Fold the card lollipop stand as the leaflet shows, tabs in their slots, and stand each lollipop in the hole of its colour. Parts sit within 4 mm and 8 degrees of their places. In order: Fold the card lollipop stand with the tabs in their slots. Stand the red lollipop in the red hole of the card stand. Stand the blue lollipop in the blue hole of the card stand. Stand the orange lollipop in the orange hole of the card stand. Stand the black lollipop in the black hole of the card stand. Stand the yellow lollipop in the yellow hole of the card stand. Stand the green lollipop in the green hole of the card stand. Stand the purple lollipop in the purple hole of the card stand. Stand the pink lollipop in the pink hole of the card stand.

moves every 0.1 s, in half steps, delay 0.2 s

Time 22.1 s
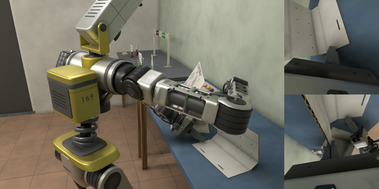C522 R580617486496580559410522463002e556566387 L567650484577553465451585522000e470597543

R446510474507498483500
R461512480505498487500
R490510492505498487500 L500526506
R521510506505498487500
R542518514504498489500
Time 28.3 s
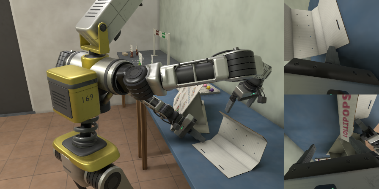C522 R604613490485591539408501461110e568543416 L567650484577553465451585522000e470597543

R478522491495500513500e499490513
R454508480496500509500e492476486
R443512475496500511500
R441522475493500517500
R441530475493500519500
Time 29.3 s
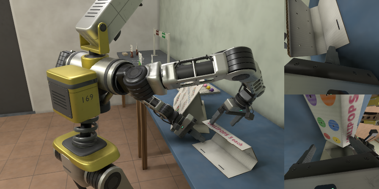C522 R583628481458586529412470464110e568542417 L567650484577553465451585522000e470597543

R478546489493500517500e508516533
R488534493496500509500e506510528
R495522496499500502494e503502519
R499514497e502498512
R500510500500500500493
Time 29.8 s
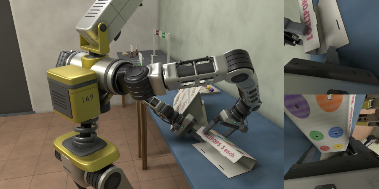C522 R575639478447581524417456465110e570546424 L567650484577553465451585522000e470597543

R498508499501498498500
R494506498502500494490
R493506497504500491490
R493508495504500489500
R490510494506500485500
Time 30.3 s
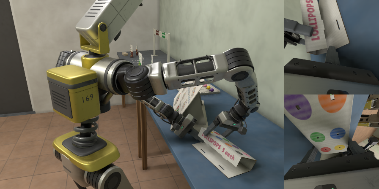C522 R574640477450583525415460465092e569545423 L567650484577553465451585522000e470597543

R484514492508500480500
R478516489510500476508
R475518488510500476500
R477520489508500480500
R478522489507500483500
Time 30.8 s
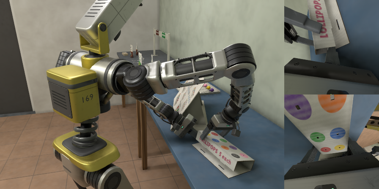C522 R572642476468589532409481462092e567541417 L567650484577553465451585522000e470597543

R482526491504500489500
R484528492502500494500
R486530492497498501500
R488532493496498505504
R491534494
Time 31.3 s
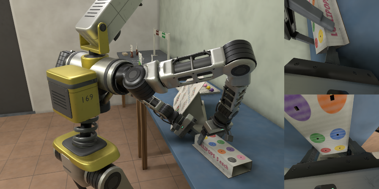C522 R570645476484590540408501462093e565538413 L567650484577553465451585522000e470597543

R491536494
R495536496
R499538497
R501536496
hold
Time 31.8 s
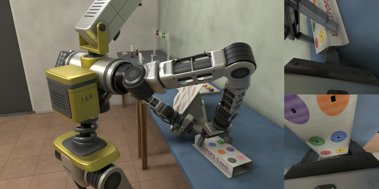C522 R570647476484590540408501462093e566540413 L567650484577553465452585522000e470597542

hold
hold
R501518496 L496512505
R501512496496500505515 L493500506503498508500
R501510496 L486494509500490511500
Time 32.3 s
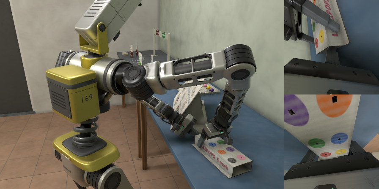C522 R570648476483590540408500461093e567541414 L567650484577553465452585522000e470597542

R500502500 L477490515497482514500
R501478498 L470482516493474517500
R503458493 L464478520493466519500
R504446489 L455476527490456524500
R503440486 L445472530486448529500
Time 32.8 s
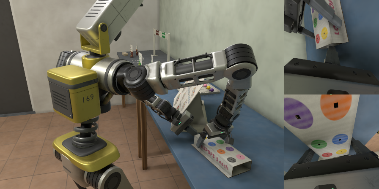C522 R570645475481591538408497462108e565538412 L561646488575562477438578508000e466598547

R499438487 L436470533485440533500
R494436489500500500484 L431468533484436535500
R491436490 L429468534482432536500
R489434489498500499460e465452484 L429470532480430535500
R489434489498500499474e463454485 L429474528478430534500e511488500
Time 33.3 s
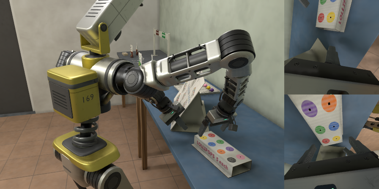C522 R570628471482590539408497462092e558527404 L544637496558581504427554459000e464600547

R490438492500498500492e464462482 L430478524477430532500e518460515
R492450493 L436482522478430530500e515454523
R494464493499500502500 L441490520476430527500e506464522
R497482497 L444500521475428520500e493474528
R500494500 L447508526474426516500e477490532
